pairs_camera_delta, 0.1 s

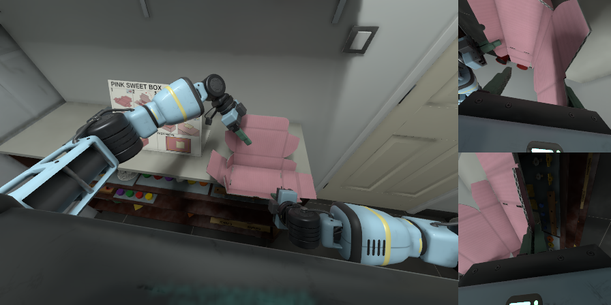R 164 164 589, -6 -6 100, -11 99 6, 3. L 75 -71 605, 63 64 44, 16 -66 73, 90. Base. Head 9 49. Camera 1418, 0 -66 -75

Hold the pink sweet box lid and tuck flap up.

R: position x=+0 y=+0 z=+0 rotation rx=+0.0 ry=+0.0 rz=+0.1 grip=-3 | L: position x=+0 y=+1 z=+1 rotation rx=-0.1 ry=-0.1 rz=+0.0 grip=-1
